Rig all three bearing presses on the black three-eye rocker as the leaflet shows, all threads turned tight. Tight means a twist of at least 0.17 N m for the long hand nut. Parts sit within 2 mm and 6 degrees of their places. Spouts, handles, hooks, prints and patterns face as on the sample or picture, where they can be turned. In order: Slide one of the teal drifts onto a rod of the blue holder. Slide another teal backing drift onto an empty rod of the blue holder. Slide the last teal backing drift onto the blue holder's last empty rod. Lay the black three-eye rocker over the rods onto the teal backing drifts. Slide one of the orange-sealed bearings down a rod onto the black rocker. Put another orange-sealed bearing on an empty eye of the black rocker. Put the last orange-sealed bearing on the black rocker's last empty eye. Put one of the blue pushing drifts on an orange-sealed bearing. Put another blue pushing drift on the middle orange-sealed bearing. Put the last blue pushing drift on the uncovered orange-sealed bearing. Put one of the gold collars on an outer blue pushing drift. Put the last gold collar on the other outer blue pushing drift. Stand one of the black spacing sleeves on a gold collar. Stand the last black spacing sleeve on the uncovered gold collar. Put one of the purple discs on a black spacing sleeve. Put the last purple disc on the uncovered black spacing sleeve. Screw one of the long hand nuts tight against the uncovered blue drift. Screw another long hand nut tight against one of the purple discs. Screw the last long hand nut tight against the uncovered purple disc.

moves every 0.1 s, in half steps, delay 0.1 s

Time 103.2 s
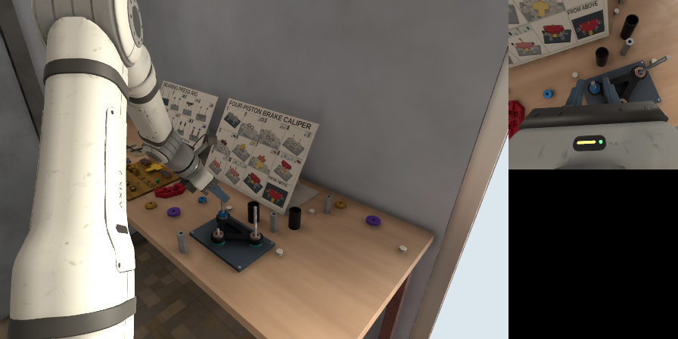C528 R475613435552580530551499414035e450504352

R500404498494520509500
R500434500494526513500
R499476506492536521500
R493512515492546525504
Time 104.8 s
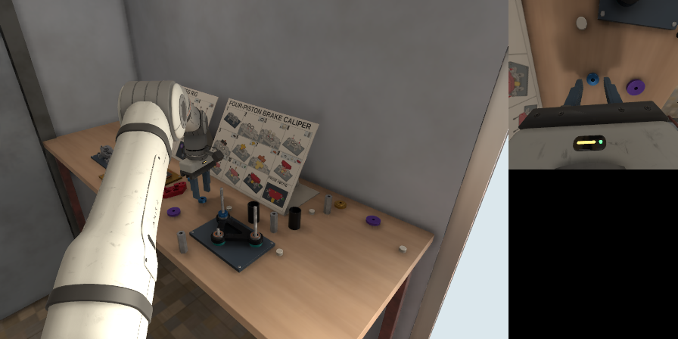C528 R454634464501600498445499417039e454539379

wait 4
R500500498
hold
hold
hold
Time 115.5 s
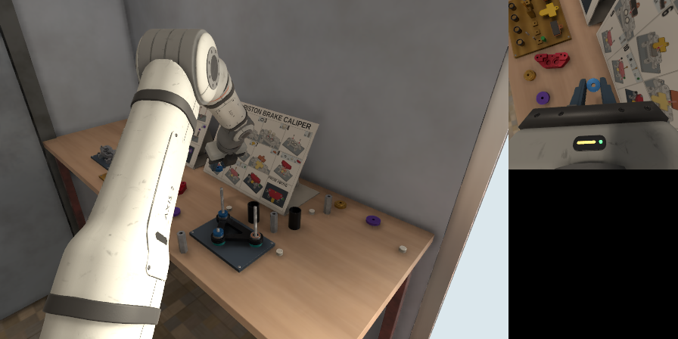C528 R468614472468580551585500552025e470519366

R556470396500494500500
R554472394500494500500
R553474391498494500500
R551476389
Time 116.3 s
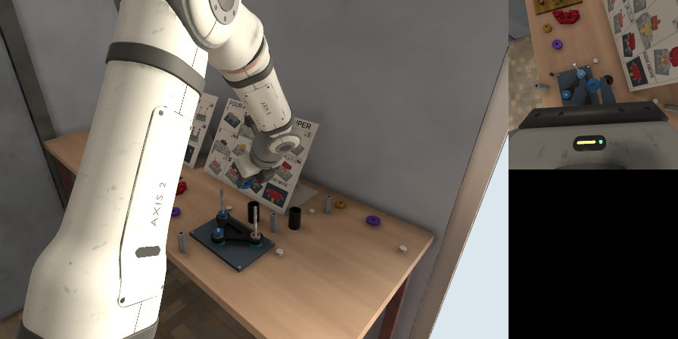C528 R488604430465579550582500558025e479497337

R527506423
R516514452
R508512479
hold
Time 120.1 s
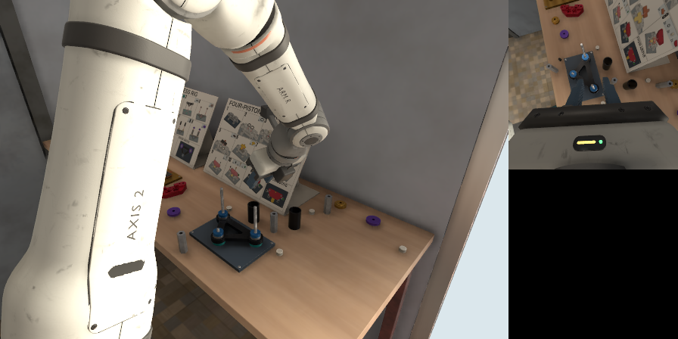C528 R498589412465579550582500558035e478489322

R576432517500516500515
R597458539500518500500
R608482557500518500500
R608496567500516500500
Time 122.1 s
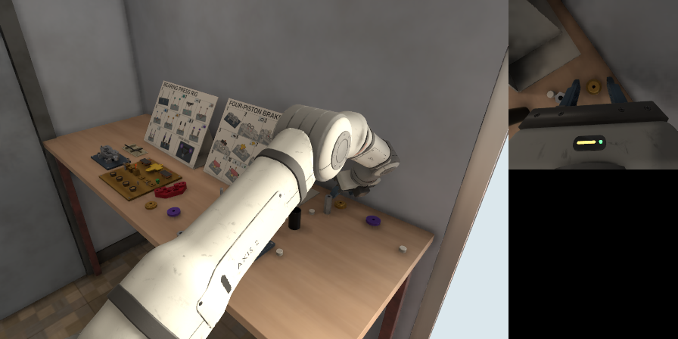C528 R561632458482580557596500529050e516545360

hold
R500498500
hold
R500508500
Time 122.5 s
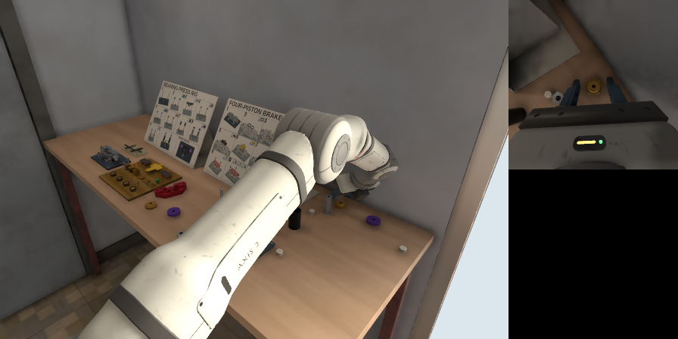C528 R561633458482580557596500529050e516547361

R498518500
R498526500
R500526502
R500518500500500500495
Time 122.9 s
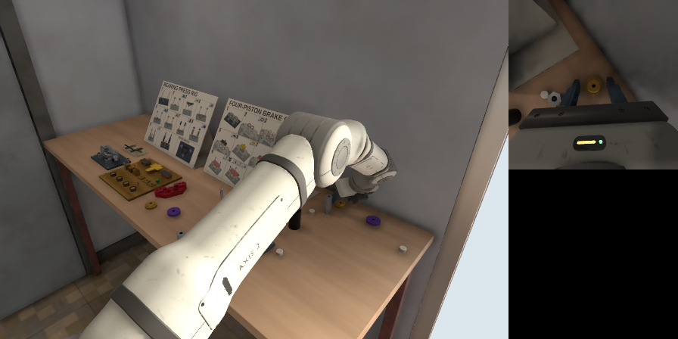C528 R561637458482580557596500529050e517548361

hold
hold
R500500500500500500495
hold
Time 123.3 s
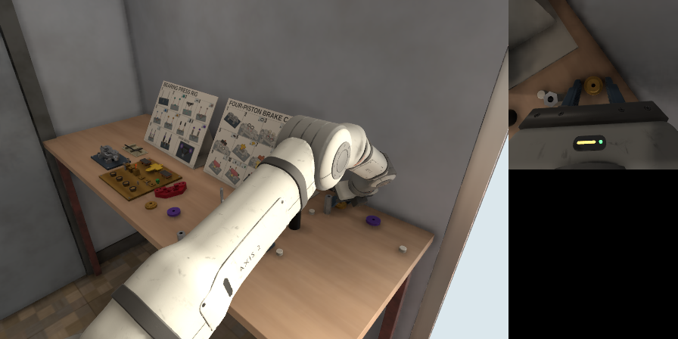C528 R561639458482580557596500529041e517550362

R500500500500500500495
hold
R498498500500500500495
hold
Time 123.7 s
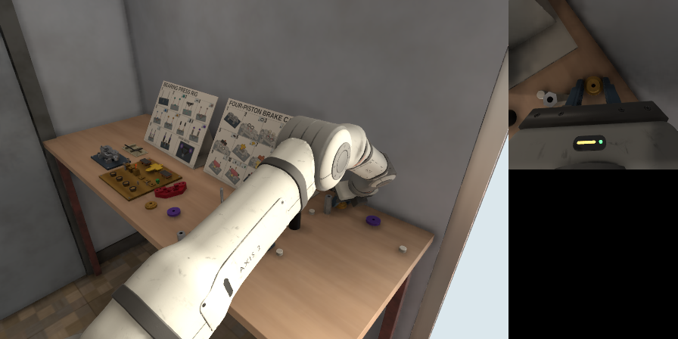C528 R561639458482580557596500529036e517550362

R500500500500500500495
R500488498
R500470498
R496440497
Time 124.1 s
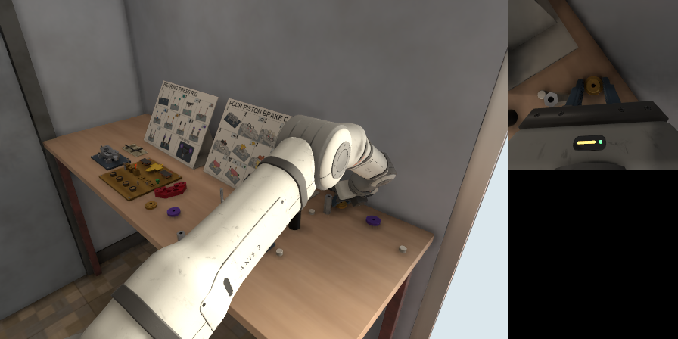C528 R561638458482580557596500529035e517550362

R492412497500496500500
R485390493500490500500
R474382486500484500500
R453392478500474500500
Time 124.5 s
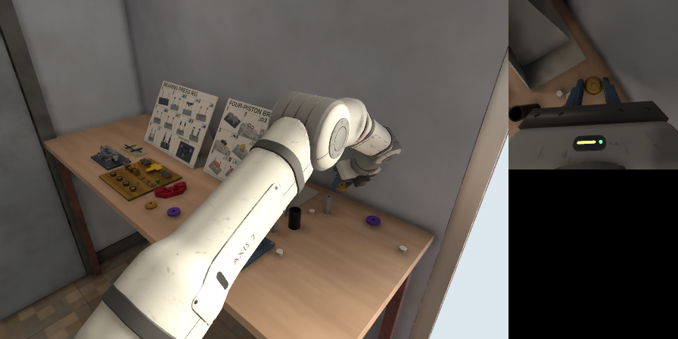C528 R559619457480580557594500533035e515540359

R430408470500462500500
R409432464500454502500
R393454462498450502500
R383474462498448500500
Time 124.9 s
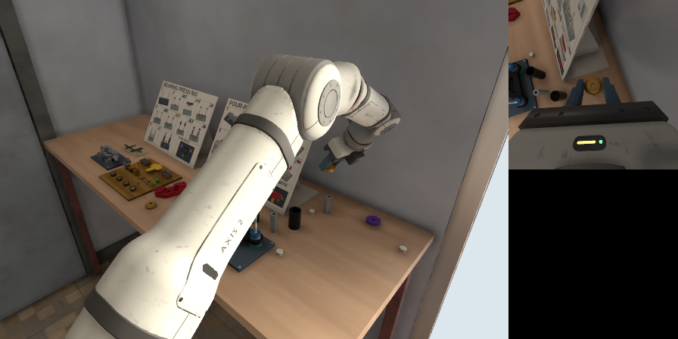C528 R544602451466580550583500556035e509527354

R378484465500448500500
R378490467500448502500
R377494469500448502500
R375500473500450502500
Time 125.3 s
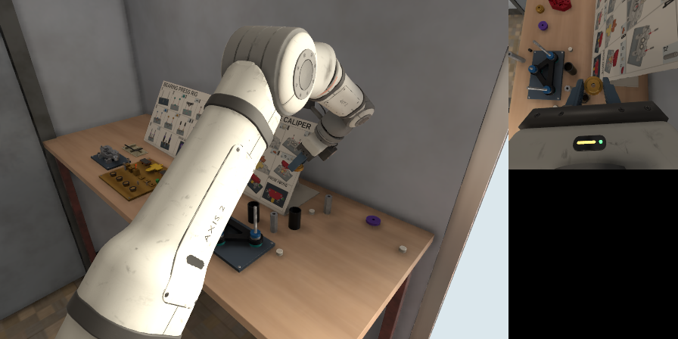C528 R520598444451580534557500582035e500518352

R374502475500450500500
R376506475500448500500
R378508478500446500500
R382516478498448502500
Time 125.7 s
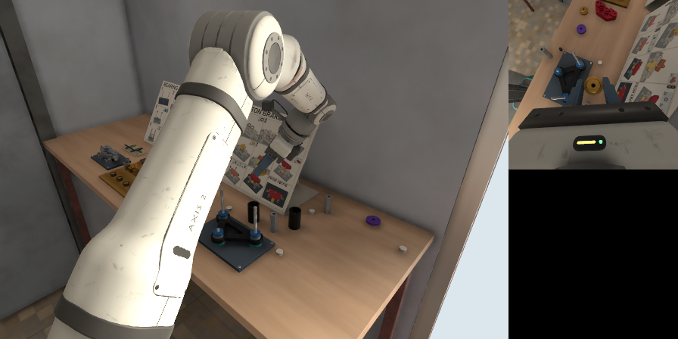C528 R498599439443580518529500596035e491514354

R390520480498450502500
R414524483500458502500
R443524488500472500500
R471520493500486500500
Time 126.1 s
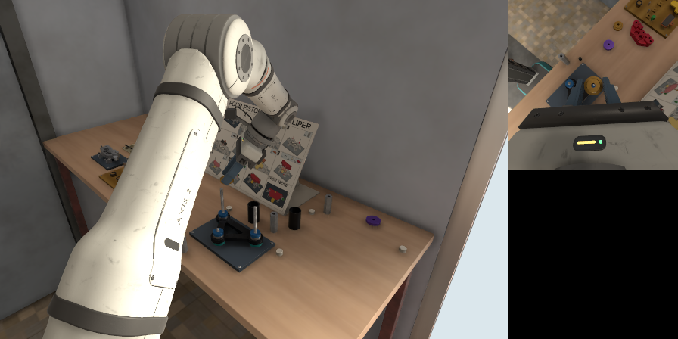C528 R474603435440580495492500600035e482515359

R488510498
hold
hold
hold
R500508500
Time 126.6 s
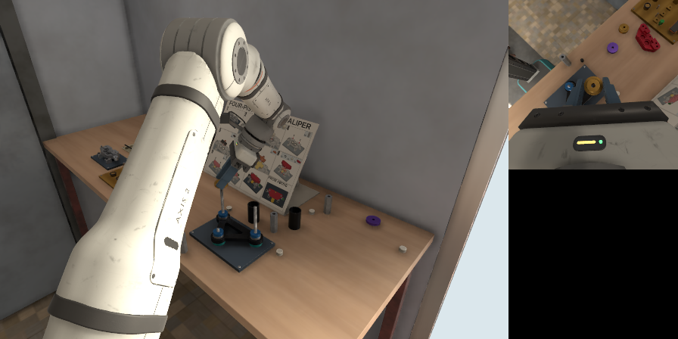C528 R472605434440580493489500599035e480516361

R500520500
R500532500
R500542500
R500560500
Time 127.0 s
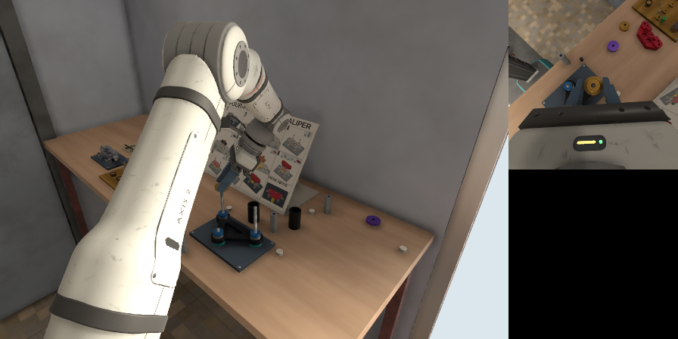C528 R472609434440580493489500599035e480517362

R500574500
R500570500
R500554498
R500534498
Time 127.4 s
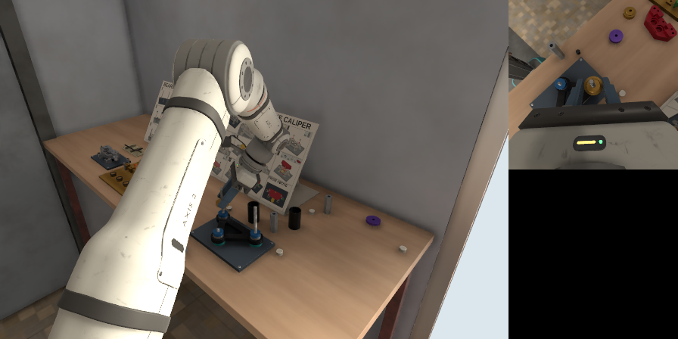C528 R472622434440579493489501599035e482523366

R500520500
R500508500
hold
hold
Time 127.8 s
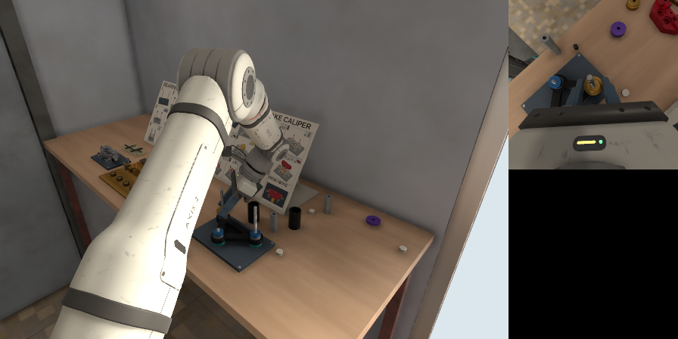C528 R472628434440580493489500599035e482526368

R500500500500500500511
hold
hold
hold
hold
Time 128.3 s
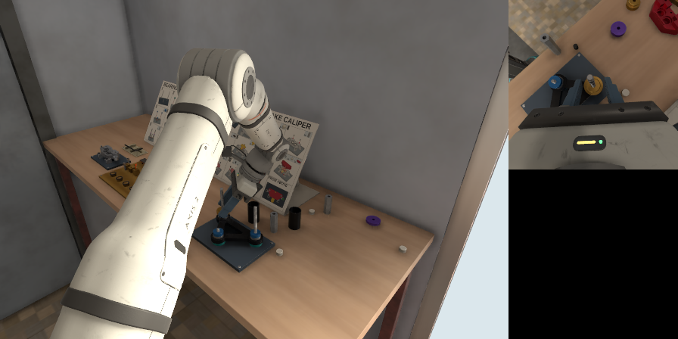C528 R472628434440580493489500599046e482526368

hold
R498490500
R498470498
R487454496500494498500
R467444492501484494500
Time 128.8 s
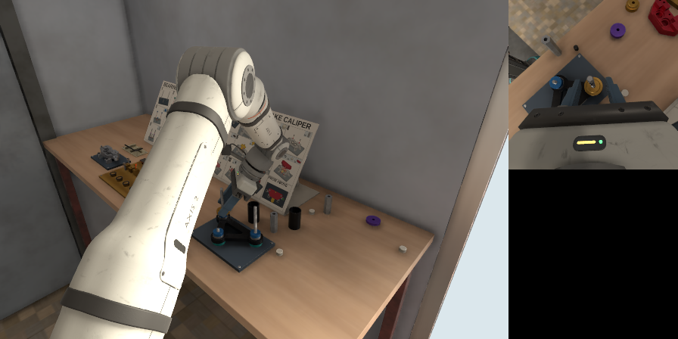C528 R472626434440580493489500599046e482525367

R436454493501476492500
R407468497502470490500
R393492510502474490504
R391508534503486492500
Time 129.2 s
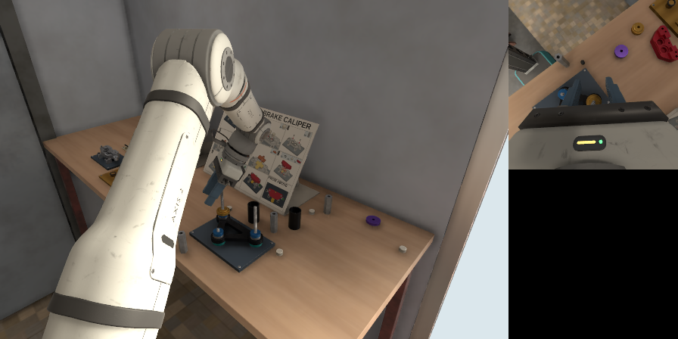C528 R460616433446583485474500597046e473519365

R395524555503494496500
R402530567503492496500
R404534567501486494500
R404536565503478492500
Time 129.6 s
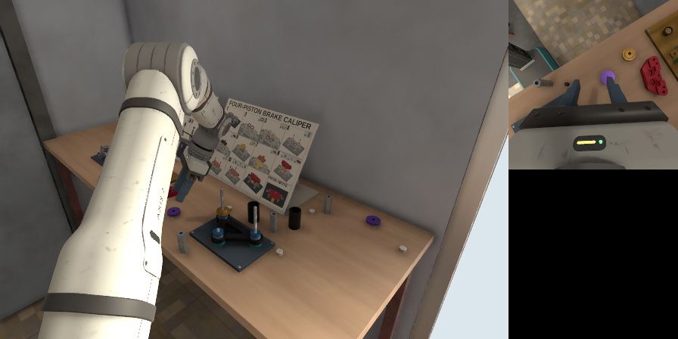C528 R439620443451585482466500594050e461526372

R407538559506470491500
R414542553508468489500
R430540541508472491500
R455536525505480495500
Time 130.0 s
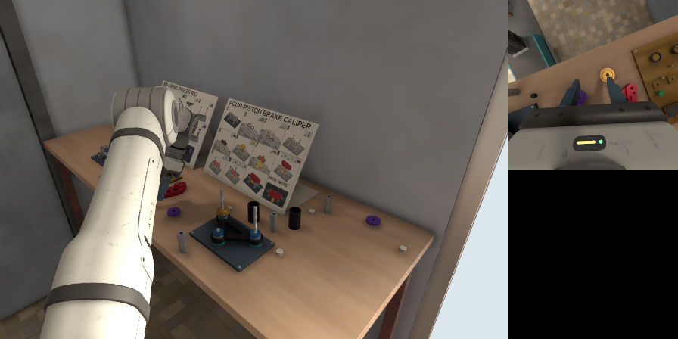C528 R420628455461589476448501586050e448545382

R478526512502490498500
R493512505
hold
hold
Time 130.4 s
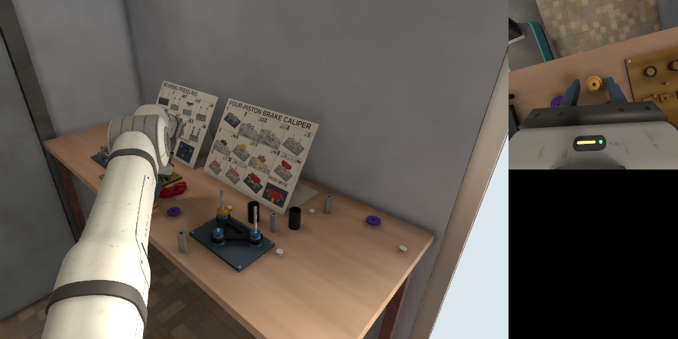C528 R414633458466590474441501580050e444555385

R500500500
R500508500
R500520500
R500528500
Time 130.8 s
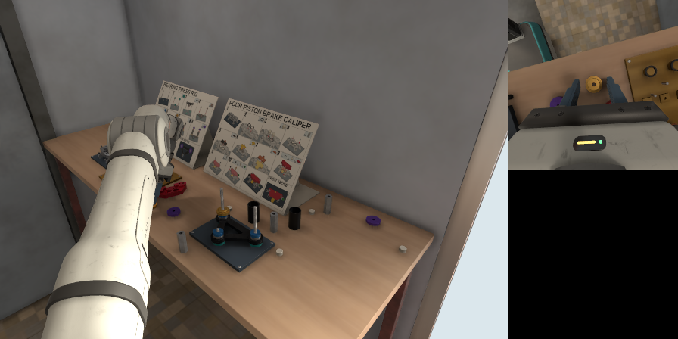C528 R414634458466590474441500581050e444555385

R500526500
R500518500500498500495
hold
hold
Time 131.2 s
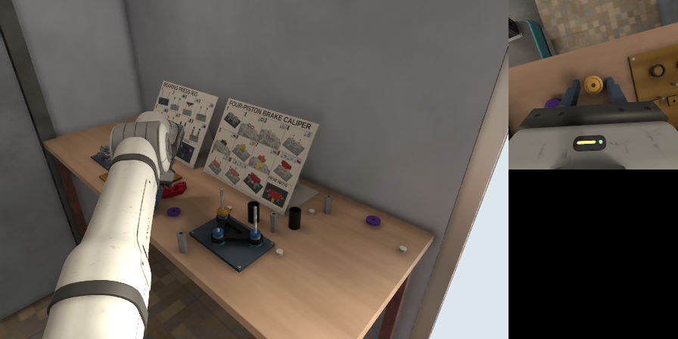C528 R414639459466590474440500580050e444558385

R498498498500500500495
R498500498500500500495
R500500500500500500495
R500500500500500500495
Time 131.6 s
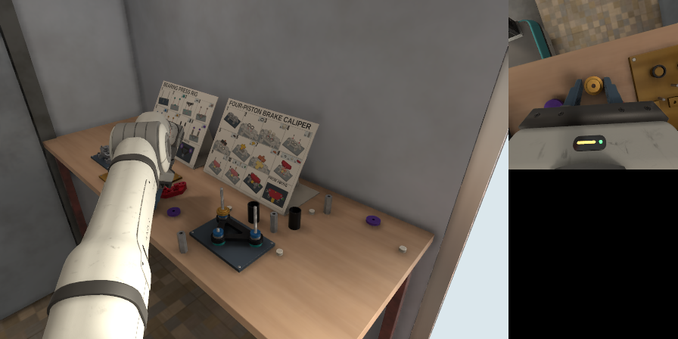C528 R413639458466590474440500580038e443559385

R500498500500500500495
hold
R500500500500500500495
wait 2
R500488500
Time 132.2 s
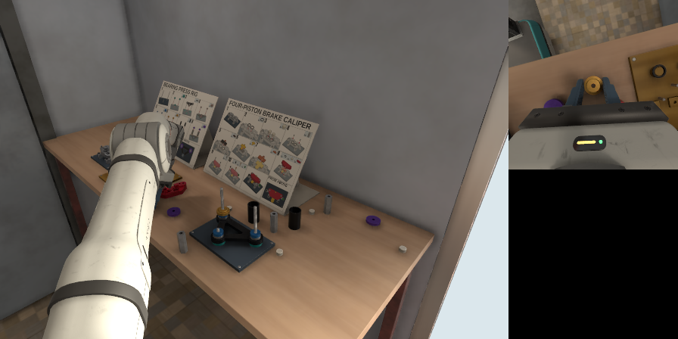C528 R414639458466590474440500580035e443559385

R500468500
R502438498
R507408495
R516386490
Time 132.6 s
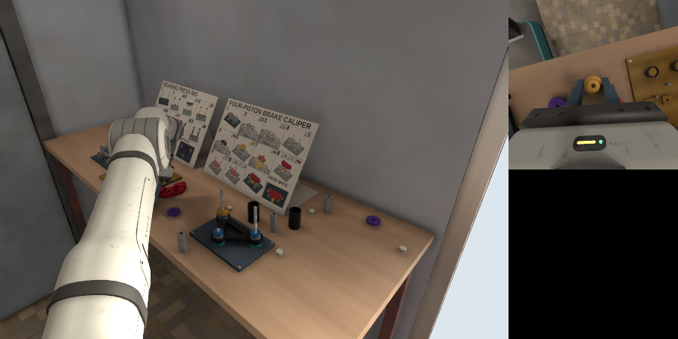C528 R414633458466590474440500580035e444555385

R527378484
R545386473
R565402462
R586426449
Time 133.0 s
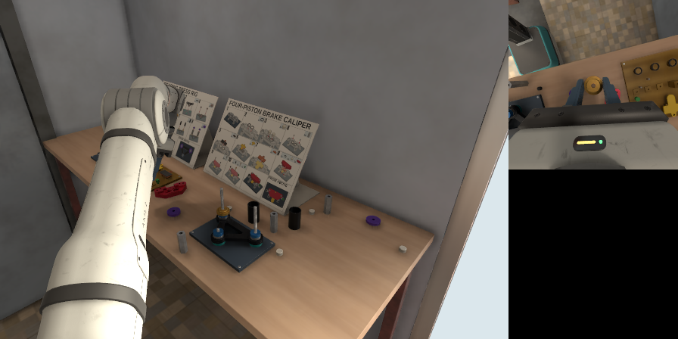C528 R419610455466590474440500580035e447540379

R599452442
R608472437
R610482435
R610490435500500498500
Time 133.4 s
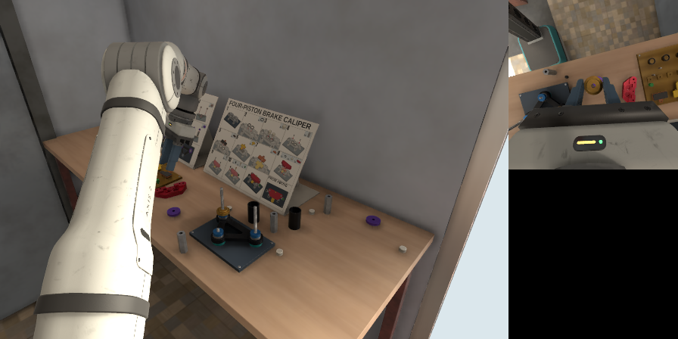C528 R435599446465590474440500580035e457522369

R610494435
R610498435
R612500436
R610502437
